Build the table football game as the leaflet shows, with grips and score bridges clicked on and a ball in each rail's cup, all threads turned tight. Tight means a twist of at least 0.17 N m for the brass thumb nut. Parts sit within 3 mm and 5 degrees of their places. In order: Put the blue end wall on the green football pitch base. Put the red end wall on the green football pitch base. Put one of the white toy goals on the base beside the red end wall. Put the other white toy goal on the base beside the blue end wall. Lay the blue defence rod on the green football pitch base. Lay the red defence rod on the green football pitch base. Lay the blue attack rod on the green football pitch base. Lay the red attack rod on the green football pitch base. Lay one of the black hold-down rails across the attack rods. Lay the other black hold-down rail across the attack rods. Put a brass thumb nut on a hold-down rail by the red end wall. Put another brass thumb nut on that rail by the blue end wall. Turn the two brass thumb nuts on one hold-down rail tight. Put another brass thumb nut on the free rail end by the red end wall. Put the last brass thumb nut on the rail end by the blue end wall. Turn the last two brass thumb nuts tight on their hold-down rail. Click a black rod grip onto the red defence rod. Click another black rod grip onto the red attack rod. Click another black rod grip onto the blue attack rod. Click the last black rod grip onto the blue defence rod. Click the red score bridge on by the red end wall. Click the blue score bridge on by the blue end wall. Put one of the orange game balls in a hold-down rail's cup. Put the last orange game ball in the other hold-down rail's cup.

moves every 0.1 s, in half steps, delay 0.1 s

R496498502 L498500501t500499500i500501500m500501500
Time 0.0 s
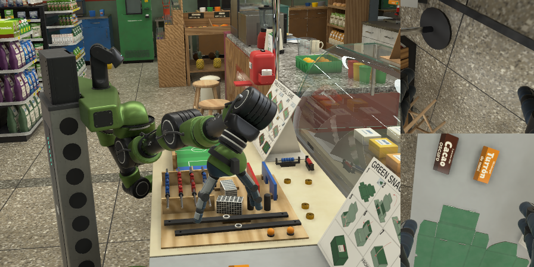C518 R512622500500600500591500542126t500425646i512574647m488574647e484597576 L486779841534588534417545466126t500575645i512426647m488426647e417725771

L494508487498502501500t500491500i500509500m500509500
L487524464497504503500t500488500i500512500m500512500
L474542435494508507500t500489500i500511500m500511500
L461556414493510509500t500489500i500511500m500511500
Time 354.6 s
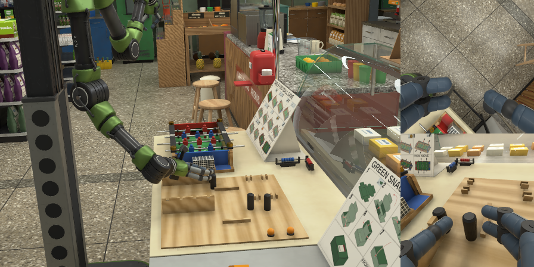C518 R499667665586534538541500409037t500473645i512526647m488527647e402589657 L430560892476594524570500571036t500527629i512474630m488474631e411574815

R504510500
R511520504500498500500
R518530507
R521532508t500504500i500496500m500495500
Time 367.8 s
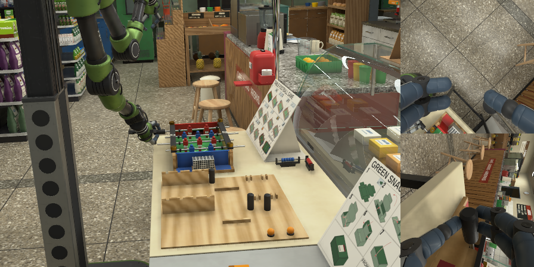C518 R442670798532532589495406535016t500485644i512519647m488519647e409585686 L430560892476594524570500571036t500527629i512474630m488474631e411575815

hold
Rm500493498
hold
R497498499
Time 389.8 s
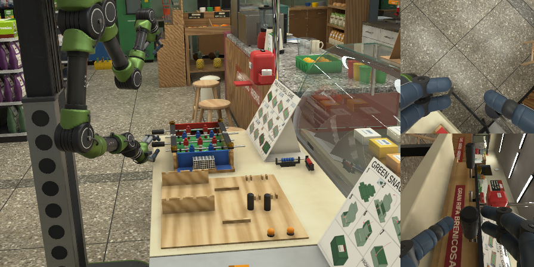C518 R446670753547504588496400507034t500474645i512525647m488525646e393618629 L430594892476594524570500571036t500527629i512474630m488474631e411608815

R485486430493518509500
R496474406485536520500t500498500i500501500m500501500
R519462387480552530500
R542456375479564542500
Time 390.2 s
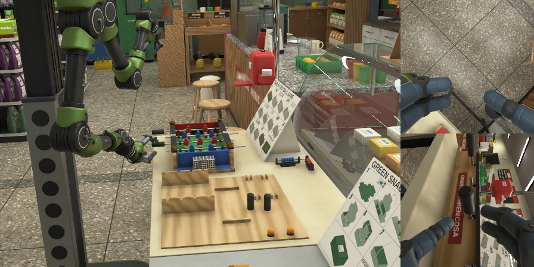C518 R444668740558514581505401513035t500473645i512526647m488526646e392615620 L430594892476594524570500571036t500527629i512474630m488474631e411608815

R561456374485570550500
R571458376493570553500
R577462382502570556500
R583466386512568554500
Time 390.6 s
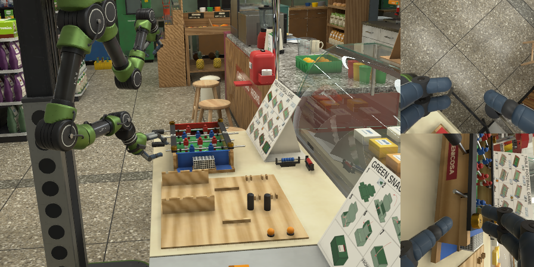C518 R456661717576541550540409512037t500472645i512526647m488526647e384611615 L430594892476594524570500571036t500527629i512474630m488474631e411608815

R588472390521566550500
R591478393528566545500
R596482393536566539500
R601484391545568533500
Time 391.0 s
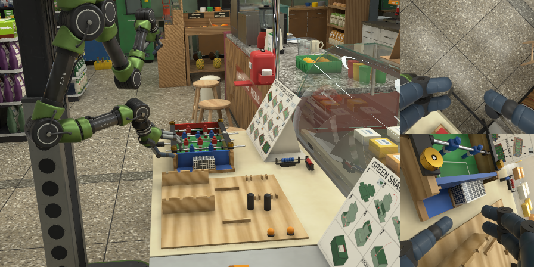C518 R472657698576561525565427480037t500472645i512526647m488526647e367613633 L429594892476594524570500571036t500527629i512474630m488474631e411608815

R603490386550570524500
R602494384554570514500
R601500385554570505500
R597504386554572494500
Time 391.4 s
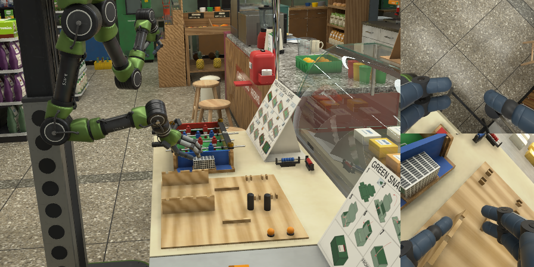C518 R491656678574566513556451433037t500472645i512526647m488526647e372618655 L430594892476594524570500571036t500527629i512474630m488474631e411608815

R593510388552572484500
R590514389548574475500
R588520392541574465500
R582524393535574459500
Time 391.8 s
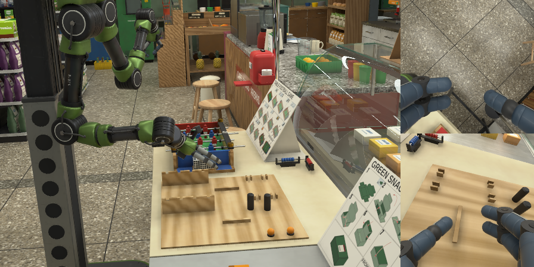C518 R508657658582557499516475405037t500472645i512526647m488526647e381620662 L430594892476594524570500571036t500527629i512474630m488474631e411608815

R578532392526576454500
R572538395516576452500
R558540407508568457500
R542540425501556467500
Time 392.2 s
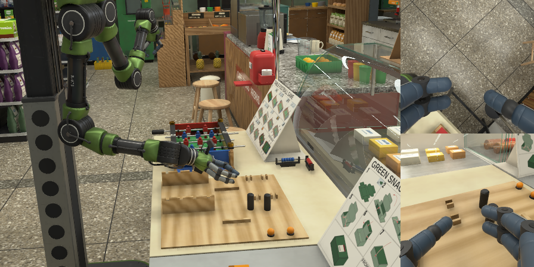C518 R524662639588535467467493406037t500472645i512526647m488526647e386621661 L430594892476594524570500571036t500527629i512474630m488474631e411608815

R526534445497542477500
R516528462495530485500
R510522478496518491500
R505516487498512494500
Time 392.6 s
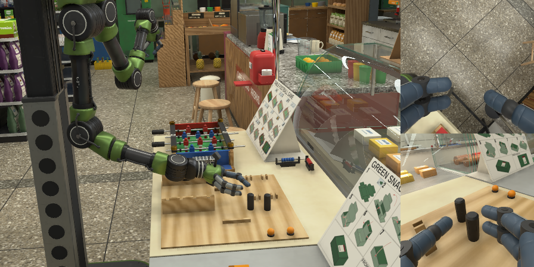C518 R529667629581523446445499417037t500472645i512526647m488526647e395623659 L430594892476594524570500571036t500527629i512474630m488474631e411608815

R503510492
hold
hold
hold
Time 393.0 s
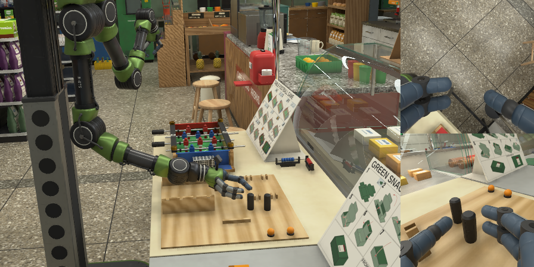C518 R530669628579521443441499419037t500472645i512526647m488526647e397623658 L430594892476594524570500571036t500527629i512474630m488474631e411608815

R499502498
R504510494
R511518491
R518526486
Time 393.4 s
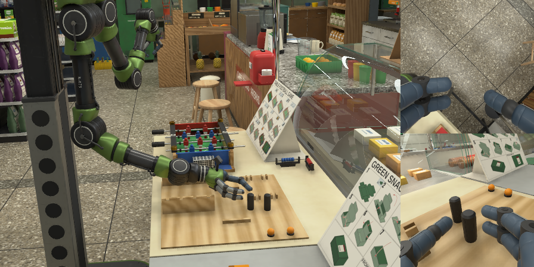C518 R530670627579521443441499419037t500472645i512526647m488526647e398623658 L430594892476594524570500571036t500527629i512474630m488474631e411608815

R520530485t500504500i500496500m500496500
R516528487t500505500i500495500m500495500
R512520488t500505500i500495500m500495500
Rt500505500i500495500m500495500
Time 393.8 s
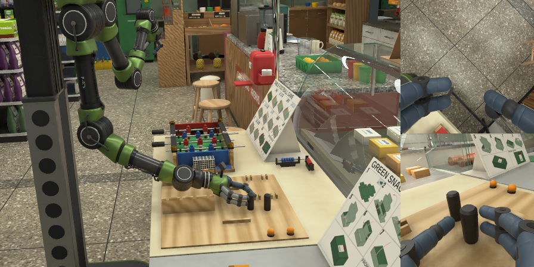C518 R534675625579521443441499419029t500476645i512523647m488523647e404623657 L430594892476594524570500571036t500527629i512474630m488474631e411608815

R502504495t500505500i500495500m500495500
Rt500505500i500495500m500495500
Rt500505500i500495500m500495500
Rt500501500i500499500m500499500
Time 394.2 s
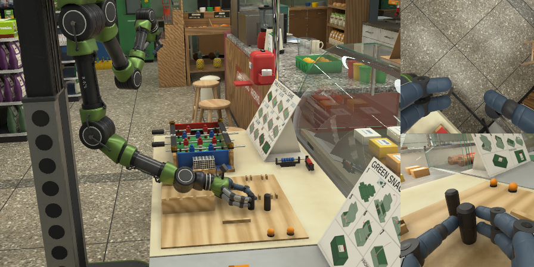C518 R535676625579521443441500419020t500481646i512518647m488518647e406623657 L430594892476594524570500571036t500527629i512474630m488474631e411608815

Rt500505498i500496499m500496499
Rt500510496i500492497m500492497
Rt500514494i500489496m500489496
hold
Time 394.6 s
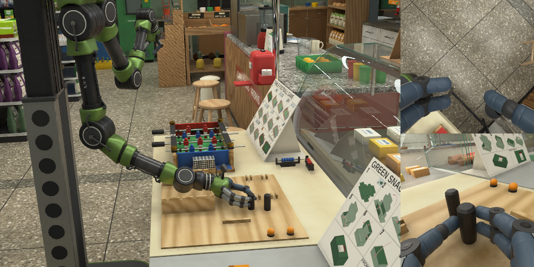C518 R535676625579521443441499419017t500483645i512517647m488517647e406623657 L430594892476594524570500571036t500527629i512474630m488474631e411608815

Rt500513495i500488496m500489496
hold
R497502499
hold
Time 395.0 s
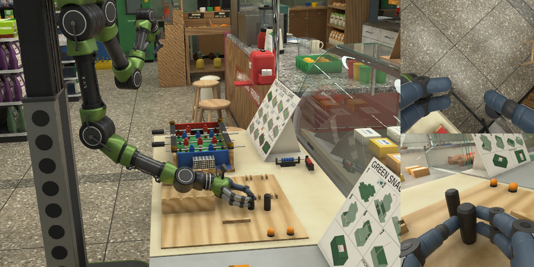C518 R535676625579521443441499419016t500483645i512517647m488517646e406623657 L430594892476594524570500571036t500527629i512474630m488474631e411608815

hold
hold
R499486498
R498472501503498501500
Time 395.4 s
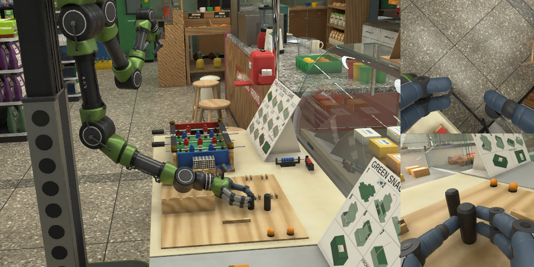C518 R535676625579521443441500419016t500483645i512517647m488517646e406623657 L430594892476594524570500571036t500527629i512474630m488474631e411608815

R497460508503496503500
R495460518507494506500
R492466532510492509500
R492472543512490512500
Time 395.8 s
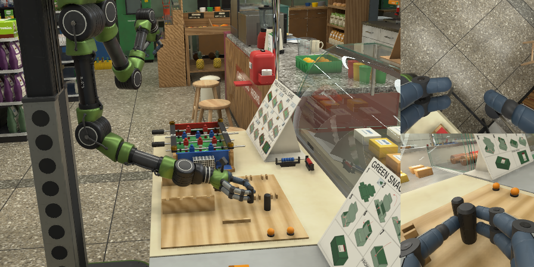C518 R534670627580525445444500417016t500483645i512517647m488517646e402623657 L430594892476594524570500571036t500527629i512474630m488474631e411608815

R490480552513488514500
R489484559513488516500
R489488559513488516500
R488488558513490514500
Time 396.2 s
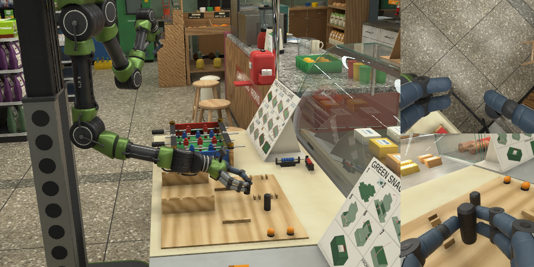C518 R533667637581536453450502414016t500483645i512517647m488517646e397623658 L430594892476594524570500571036t500527629i512474630m488474631e411608815

R490490548508494509500
R491490539505496507500
R493494525
R496496511503498501500
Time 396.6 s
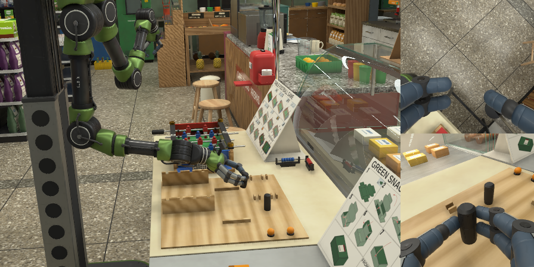C518 R531665646580543458453503412016t500483645i512517647m488517646e394623658 L430594892476594524570500571036t500527629i512474630m488474631e411608815

hold
hold
hold
B501500500
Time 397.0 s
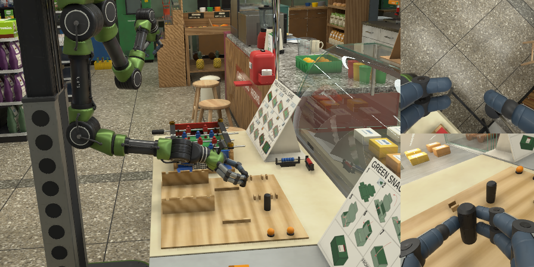C518 R531665647580543459453503412016t500483645i512517647m488517646e393622658 L430594892476594524570500571036t500527629i512474630m488474631e411608815

B508502500
B520505500
B533509500
B543511500
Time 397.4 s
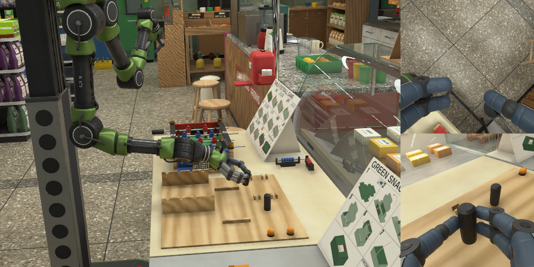C518 R535664648581543459453504412016t500483645i512517647m488517646e397622659 L433593893477594524570499571036t500527629i512474630m488474631e415608816

B549513499
B551513499
B548513500
B541511500
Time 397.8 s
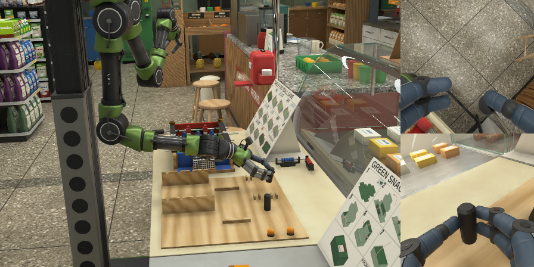C518 R558666656580543459453503412016t500483645i512517647m488517646e417623666 L457594901476594524570500571036t500527629i512474630m488474631e435608823

B531508500
B518504500
hold
Rt500512496i500488495m500488495
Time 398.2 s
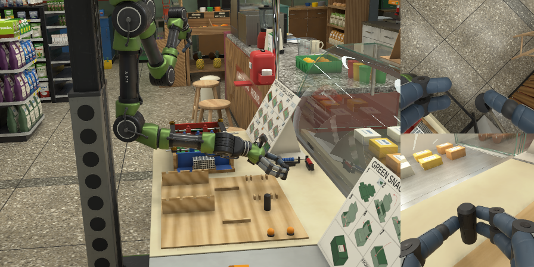C518 R569666660580543459453503412016t500483645i512517647m488517646e430622671 L468594905476594524570500571036t500527629i512474630m488474631e448608828

hold
hold
hold
hold
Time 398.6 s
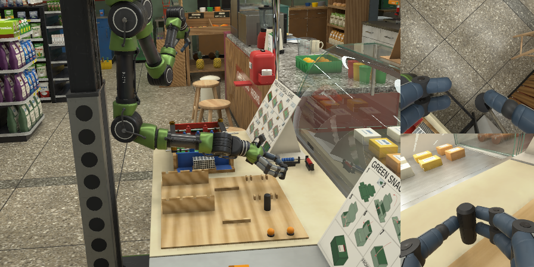C518 R567665659580543459453504412016t500483645i512516646m488516646e430622671 L466594904476594524570499571036t500527629i512474630m488474631e448608828

hold
R497498497
hold
hold
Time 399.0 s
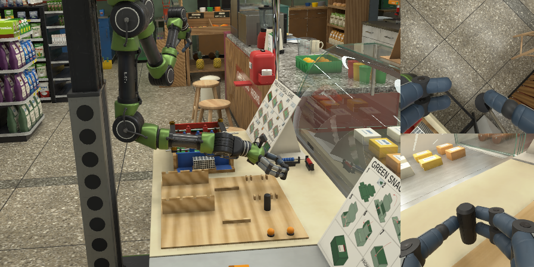C518 R568665660580543459453503412016t500483645i512516646m488516646e431622671 L467594905476594524570500571036t500527629i512474630m488474631e449608828

hold
hold
R495500519503498503500
R490498543506494508500
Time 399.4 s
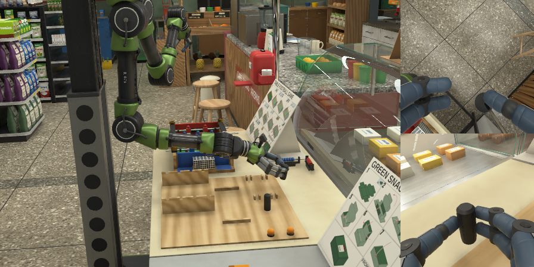C518 R568665660580543459453503412016t500483645i512516646m488516646e431623671 L467594905476594524570500571036t500527629i512474630m488474631e449608828

R485496576511488515500
R485492602516484521500
R483492627520478531500
R486488643522474536500
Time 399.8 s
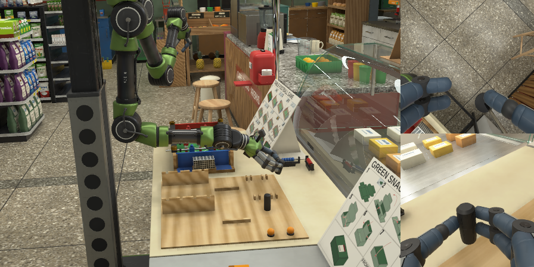C518 R566665675578554468460505409016t500483645i512516646m488516646e430622670 L467594905476594524570500571036t500527629i512474630m488474631e449608828

R484486651525470542500
R486484654523468544500i500489496m500490496
R486484654522468547500
R486482654522468547500
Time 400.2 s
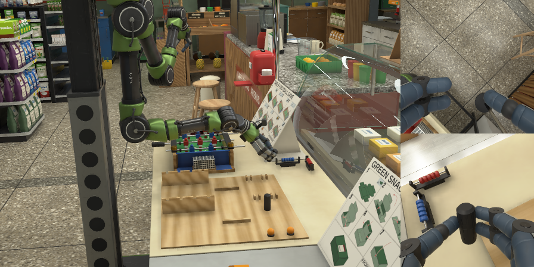C518 R563663702565575490474509404016t500483645i512516646m488516646e436623669 L467594905476594524570500571036t500527629i512474630m488474631e449608828

R487484656521468548500
R487484656519468549500
R485488657518468551500
R483490658516468552500
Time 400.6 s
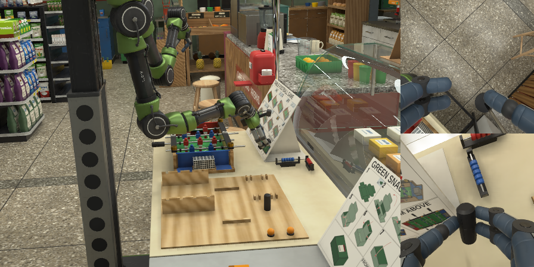C518 R559661731541591509489515402016t500483645i512516646m488516646e452622675 L467594905476594524570500571036t500527629i512474630m488474631e449608828

R481494658514468553500
R479496657513470551500
R476502652511472550500
R472510643510476548500
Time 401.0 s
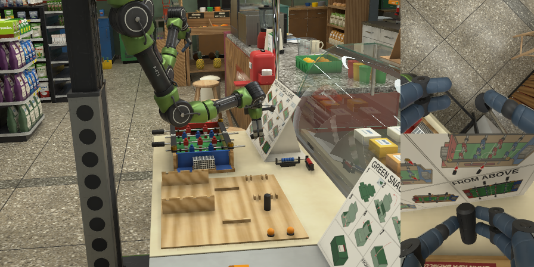C518 R555662759508598520501520402016t500483645i512516646m488516646e473615687 L467594905476594524570500571036t500527629i512474630m488474631e448608828

R472516621507480543500
R473522599506484534500
R476524569506488524500
R479524542505492515500
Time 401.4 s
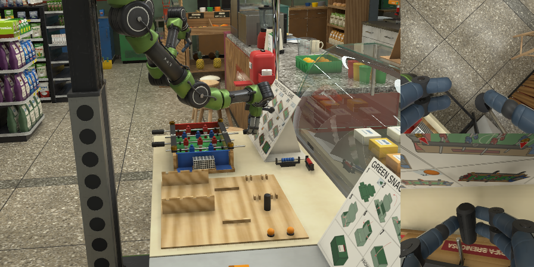C518 R550665780481596522508524403016t500483645i512516646m488516646e489602702 L467594905476594524570500571036t500527629i512474630m488474631e448608827

R485516520
hold
hold
hold
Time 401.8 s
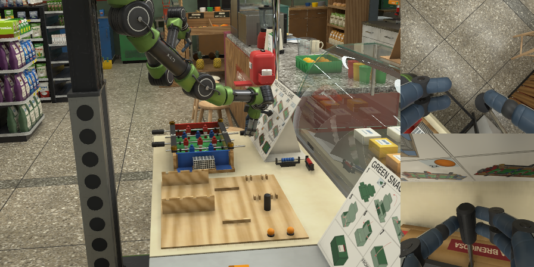C518 R547668785475594523509526404016t500483645i512516646m488516646e494596707 L467594905476594524570500571036t500527629i512474630m488474631e448608827

hold
hold
R499496498
hold
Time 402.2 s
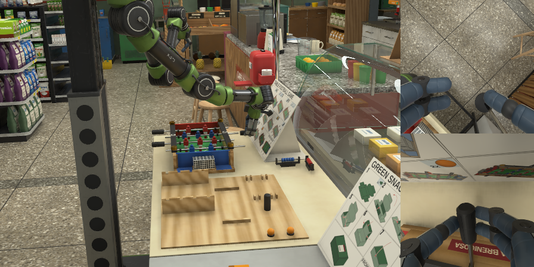C518 R547668785475594523509526404016t500483645i512516646m488516646e494596707 L467594905476594524570500571036t500527629i512474630m488474631e448608827

hold
hold
hold
hold
